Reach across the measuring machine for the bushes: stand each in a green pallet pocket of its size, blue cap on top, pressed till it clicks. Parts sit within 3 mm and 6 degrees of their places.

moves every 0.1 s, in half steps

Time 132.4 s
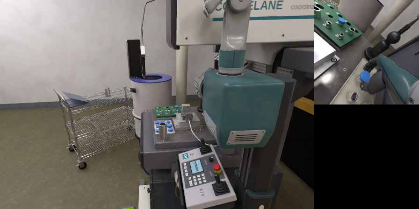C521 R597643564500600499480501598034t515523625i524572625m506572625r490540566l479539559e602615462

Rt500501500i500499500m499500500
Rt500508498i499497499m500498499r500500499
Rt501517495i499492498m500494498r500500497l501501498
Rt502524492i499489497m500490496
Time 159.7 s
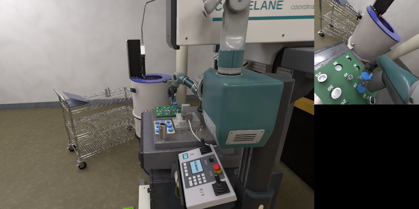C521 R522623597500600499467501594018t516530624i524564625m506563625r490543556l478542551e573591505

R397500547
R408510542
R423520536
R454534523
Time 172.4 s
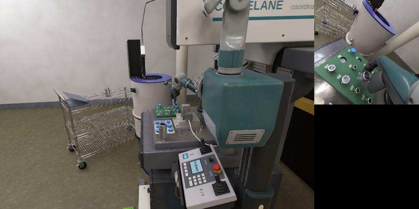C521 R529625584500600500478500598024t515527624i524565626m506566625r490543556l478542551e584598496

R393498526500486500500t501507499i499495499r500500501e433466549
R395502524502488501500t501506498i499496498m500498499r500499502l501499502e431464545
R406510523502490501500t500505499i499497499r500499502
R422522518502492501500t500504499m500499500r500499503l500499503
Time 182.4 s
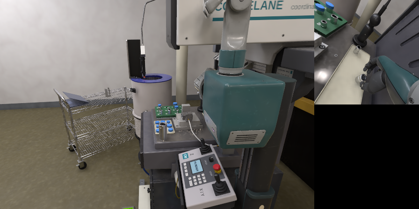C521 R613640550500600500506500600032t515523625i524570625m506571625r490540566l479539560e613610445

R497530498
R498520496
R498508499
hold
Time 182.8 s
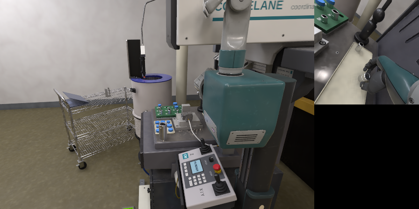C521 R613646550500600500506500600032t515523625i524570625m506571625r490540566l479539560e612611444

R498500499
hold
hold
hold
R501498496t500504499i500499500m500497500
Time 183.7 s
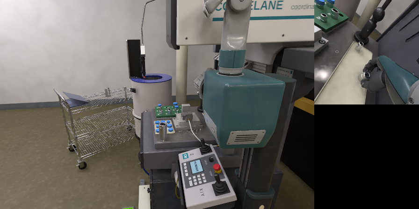C521 R613646550500600500506500600021t515529624i524566625m506565626r490540566l479539560e612611444

hold
Rt501506499i499499500m500497499r500500499l500500499
R497496498t501513496i499496498m500495497r500500497l501500497
R497486498t502518494i499494498m499492496
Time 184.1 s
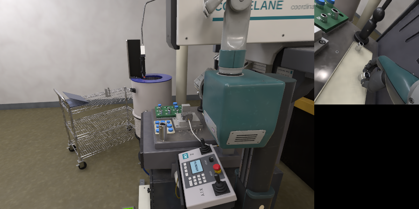C521 R613646550500600500506500600018t515531624i524565625m506564625r490540564l479539558e612611444

R497468498t501516495m499493497r500500497l501501497
R498440499i499492498m500492497r500500497l501501497
R496420499m500492497e517476521
R483418505500498500500r500500497l500500498e498492534
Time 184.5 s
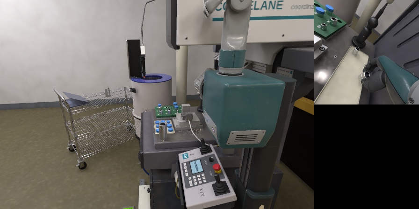C521 R613634550500600500506500600017t515532624i524565625m506564625r490540561l480540555e615608445

R466434514t501515495r500500497l500500498e487502546
R437454532500494500500e483502558
R417470544498492499500r499501498l500501498e482494565
R405484550498488499500e476494570
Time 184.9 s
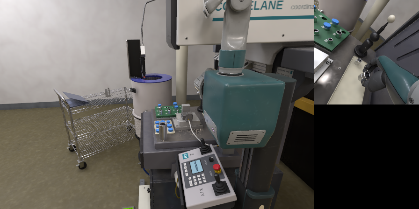C521 R600626557500600500502500600017t515532624i524565625m506564625r490541558l479540552e612608455

R404492552500486500500
R404496554502486501500r500501499l500501499
R406498558502486501500
R410498567500484500500
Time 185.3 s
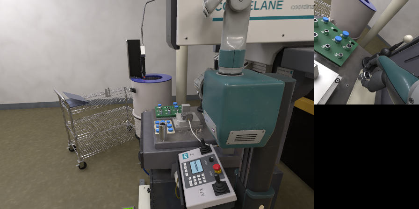C521 R581625569500600500491500600017t515532624i524565625m506564625r490542557l478542551e606607469

R416498571501482498500r500501499
R421498578501482498500
R427498580502484501500
R432496587502484501500
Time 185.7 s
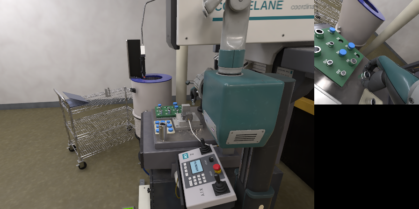C521 R566626586500600499479501598017t515532624i524565625m506564625r490542556l478542551e597602485

R438496589502484501500
R440498593503486500500
R444502591503488500500
R450510583501490498500
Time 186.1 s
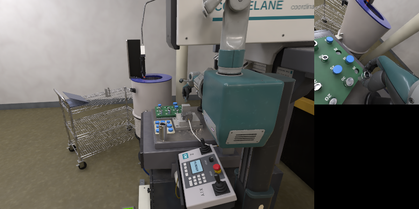C521 R555626605500600499470501595017t515532624i524565625m506564625r490542556l478542551e583592501

R460522568500492500500
R476538540503496500500
R489548514
R500544497
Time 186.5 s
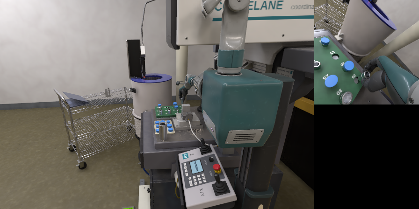C521 R550633613500600499467501594017t515532624i524565625m506564625r490542556l478542551e571585508

R501532496
R501518496
R498508496
hold
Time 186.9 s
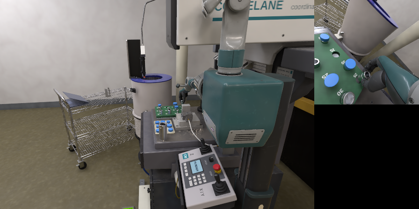C521 R550638613500600500467500594017t515532624i524565625m506564625r490542556l478542551e570586508

hold
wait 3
R501496493
R500496490
hold
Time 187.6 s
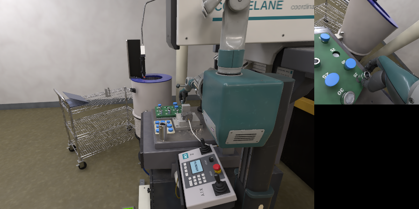C521 R550638613500600500467500594017t515532624i524565625m506564625r490542556l478542551e571586508

hold
hold
R502502491500500503500t500514495
R504506488501500506500
hold
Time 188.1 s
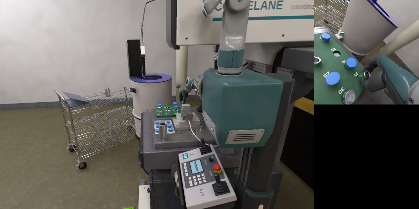C521 R550639612499600500467500594017t515532624i524565625m506564625r490542556l478542551e572588507

hold
R497496495
hold
hold
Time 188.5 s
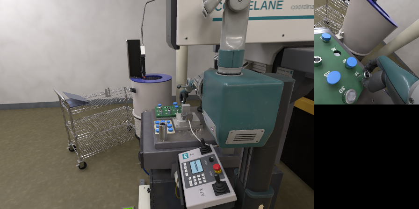C521 R551639612498600500467499594017t514532624i524564625m506564625r490542556l478542551e572588507

hold
R498500496
R496502499
R494504498
R495504496
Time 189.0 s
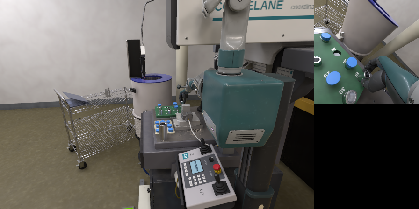C521 R550640612498600500467499594017t514532624i524564625m506564625r490542556l478542551e571588507

R499510494
R499516494
R498520496
R498516496
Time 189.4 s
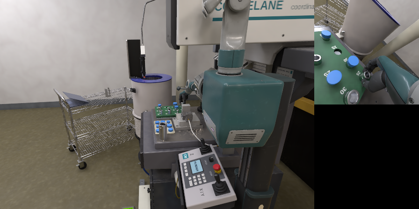C521 R550644612498600500467499594017t514532624i524564625m506564625r490542556l478542551e570588507

R499508494
Rt503515495
hold
hold
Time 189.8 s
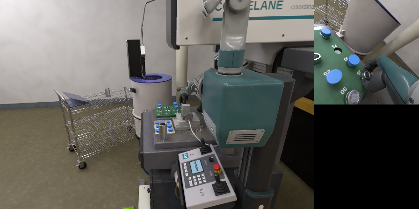C521 R550645612498600500467499594017t514531623i524564625m506564625r490542556l478542551e569588507

Rt501508498i499496499m500496499
Rt499500500i500499500m500500501
Rt499499500i500501500m500501500
Rt500499500i500502500m500502500
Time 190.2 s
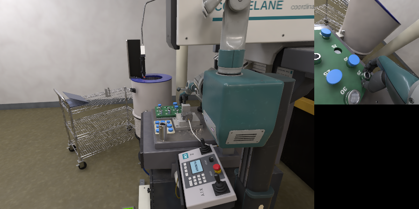C521 R550645612498600500467499594020t514530624i524565625m506565626r490542556l478542551e569588507

Rt500499500i500502500
Ri500502500m500502500
Ri500500499
Ri500499500
R499490494
R499476494
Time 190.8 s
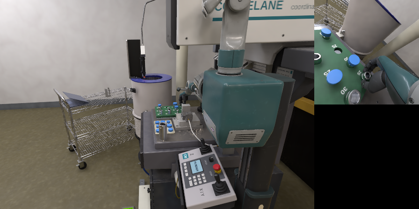C521 R550645612498600500467499594023t514528624i524566625m506567625r490542556l478542551e569588507

R500458490
R505446481502502501500
R513450467500510500500t500499500i500501500r500499501l500499501
R524464453500524500500t501499500r500498503l501498502
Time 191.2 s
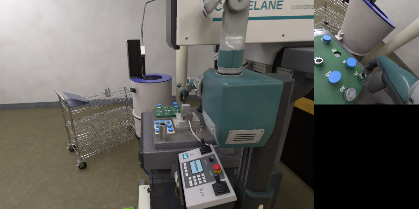C521 R552636609498600501470498595023t514528624i524566625m506567625r490542556l478541551e576591504

R526478447498534499500t501498500r500498506l500498505
R527488450498538499500i500501500m500501500l500500504
R523494454498538499500l500500503
R522498456498540499500r500500502
